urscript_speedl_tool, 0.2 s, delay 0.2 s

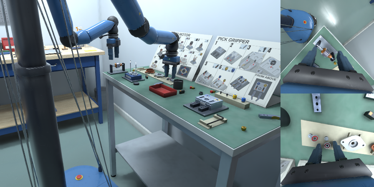R 187 353 1241, 0 100 0, -79 0 61, 38. L -176 273 1411, 0 100 0, 39 0 92, 66. Base. Camera 380, 0 36 93, 100 -1 0

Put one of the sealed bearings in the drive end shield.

speedl(in_tool([0.000, 0.000, 0.000, 0.00, 0.00, 0.00]), a=5) # right
rq_move(222) # right
speedl(in_tool([0.000, 0.000, 0.000, 0.00, 0.00, 0.00]), a=5) # left
rq_move(75) # left
set_base([0.000, 0.000, 0.00])
